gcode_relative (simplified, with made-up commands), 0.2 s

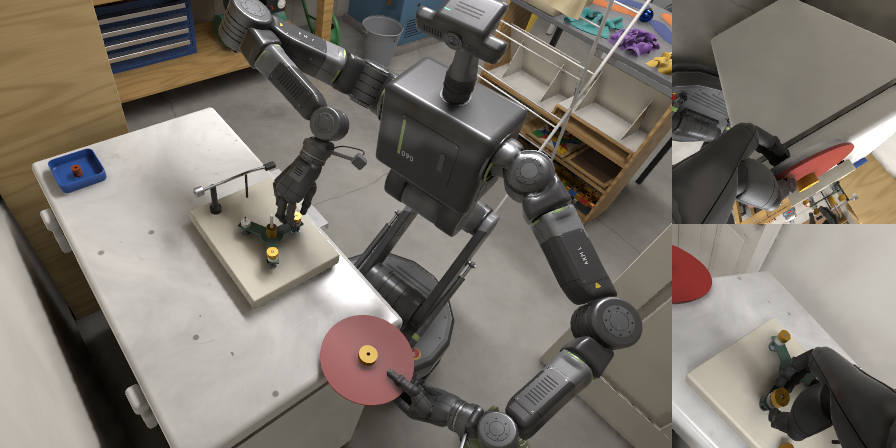R 381 -126 944, -1 0 -100, 100 3 -1, 27, tips 15 26 125, 23 67 125, 6 68 125, -10 40 66, -22 39 59. L 491 253 856, 4 -97 24, -1 24 97, 10, tips 15 -35 124, 23 -60 125, 6 -60 125, -10 -43 56, -22 -41 51. Base. Camera 914 362 1756, -54 -38 -75, -67 74 10

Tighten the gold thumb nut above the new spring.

T1 G91 G1 X0.4 Y0.3 Z0.1 A0.1 B-0.2 C20.1 S26.8
T2 G91 G1 X0.0 Y0.0 Z0.0 A0.0 B0.0 C0.0 S0.0
